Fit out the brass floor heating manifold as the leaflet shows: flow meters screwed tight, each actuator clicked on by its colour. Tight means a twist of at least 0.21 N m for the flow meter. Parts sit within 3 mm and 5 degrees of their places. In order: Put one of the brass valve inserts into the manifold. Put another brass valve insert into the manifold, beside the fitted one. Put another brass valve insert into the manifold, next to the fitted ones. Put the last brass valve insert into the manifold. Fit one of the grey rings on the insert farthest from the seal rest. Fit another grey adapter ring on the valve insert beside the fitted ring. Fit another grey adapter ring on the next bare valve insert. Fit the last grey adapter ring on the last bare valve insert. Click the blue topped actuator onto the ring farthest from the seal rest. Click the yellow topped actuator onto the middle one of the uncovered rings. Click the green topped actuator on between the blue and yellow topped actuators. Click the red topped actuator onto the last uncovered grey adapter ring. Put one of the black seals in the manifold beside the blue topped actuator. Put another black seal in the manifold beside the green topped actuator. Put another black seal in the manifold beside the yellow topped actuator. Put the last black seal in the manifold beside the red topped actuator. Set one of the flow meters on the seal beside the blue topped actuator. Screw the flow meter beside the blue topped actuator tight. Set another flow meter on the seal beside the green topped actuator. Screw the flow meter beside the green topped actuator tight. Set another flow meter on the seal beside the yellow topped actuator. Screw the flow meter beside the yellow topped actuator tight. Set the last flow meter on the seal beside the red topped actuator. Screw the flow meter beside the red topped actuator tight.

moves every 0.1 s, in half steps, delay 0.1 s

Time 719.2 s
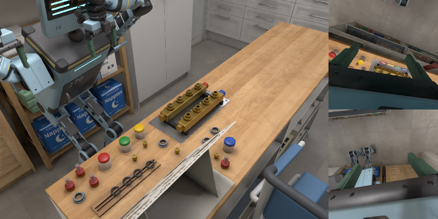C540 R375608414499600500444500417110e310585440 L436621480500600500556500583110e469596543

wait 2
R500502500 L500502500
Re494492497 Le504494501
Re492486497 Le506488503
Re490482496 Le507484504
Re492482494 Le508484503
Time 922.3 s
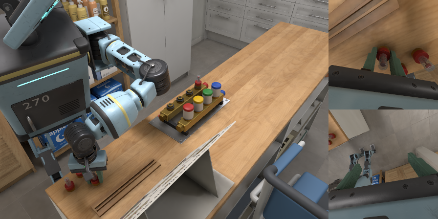C540 R339608336499600500420500440110e276560379 L438686374500600500401500485030e492617427

L553468563500464500500
L555474567502464500500
L555476567502462500500e547480573
L557478569502462500500e543480577
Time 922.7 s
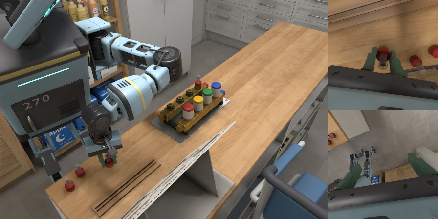C540 R339608336499600500420500440110e276560379 L450679388500600500409500458030e503613442

L557478569500462500500e541484585
L557480569500462500500e537490591
L559480569502462500500e531490592
L559482569502464500500e525492594
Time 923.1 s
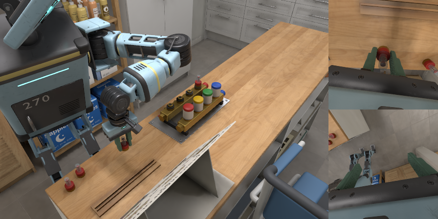C540 R339608336499600500420500440110e276560379 L463675403500600500425500434030e511611462

L557482569502464500500e520496598
L557482567500462500500e512498598
L557482567500462500500e506498602
L557482569502462500500
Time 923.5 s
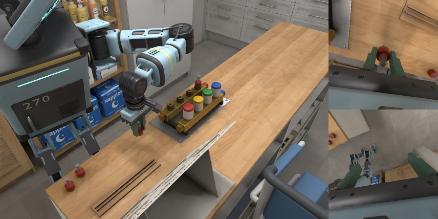C540 R339608336499600500420500440110e276561379 L477671419500600499450499414030e514610484

L559482569502462500500
L557482569500464500500
L557480569500464500500
L557482569502462500500
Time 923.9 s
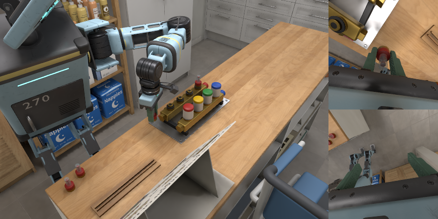C540 R339608336499600500420500440110e276560379 L489667435499600500476499403030e511612506

L559482569502462500500
L559484569500462498500
L557484569500462498500
L557486569502462500500
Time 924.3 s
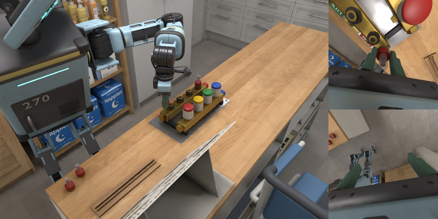C540 R339608336499600500420500440110e276560379 L500663448500600499501499400030e504615524

L559488569502464500500
L559490569500464500500
L559492569500462500500e463518549
Re502502500 L559496569502462500500e465522539
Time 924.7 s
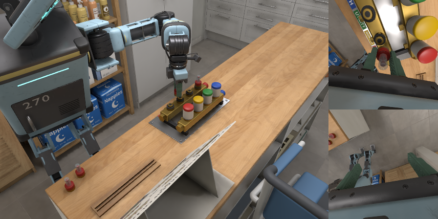C540 R339608336499600500420500440110e276561379 L513661463499600500529500404030e495618537

L555504565502464498500
L543516551500468498500
L527528536500474500500
L516520518500486500500
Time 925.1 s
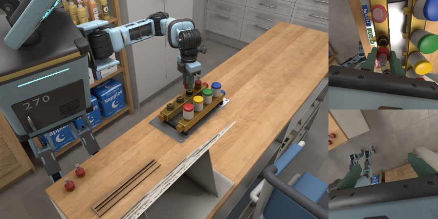C540 R339608336499600500420500440110e276561379 L522664474500600500551500414030e490621543

L508510506
hold
L500500500
hold
hold
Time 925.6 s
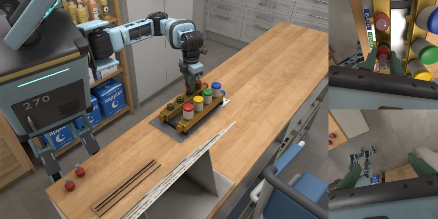C540 R339608336499600500420500440110e276561379 L523666475500600500552500415030e489621543

L500502498
L500506498
L500510498
L500512500
L500514500
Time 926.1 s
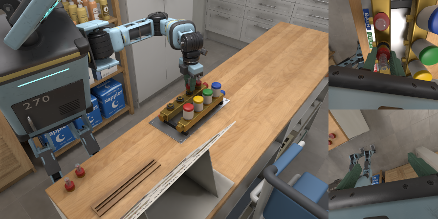C540 R339608336499600500420500440110e276561379 L523668475500600500552500415030e489621543

L500514500
hold
hold
L500502500500542500500
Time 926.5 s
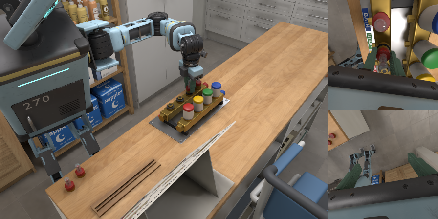C540 R339608336499600500420500440110e276561379 L523669475500600500552500415030e489621543

L500502500500584500500e502502500
L500502500500602500500
L500502502500604500500
Re500498500 L500502502500604500500e498504502
